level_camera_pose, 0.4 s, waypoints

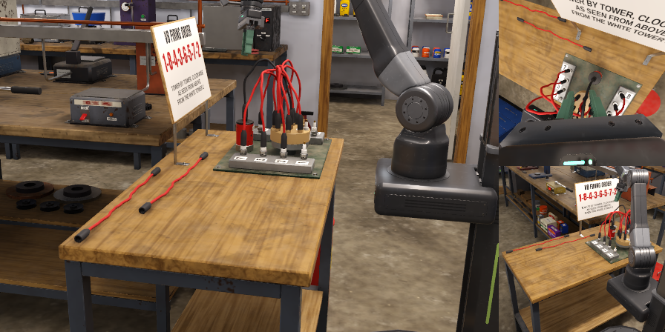R -5 244 1989, -9 95 -30, -26 27 93, 28. Base. Camera 576, 0 30 95, 100 -2 0
R499561747491595470474527593028 B500500500

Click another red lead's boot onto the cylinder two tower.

R486564721495594467514533593028
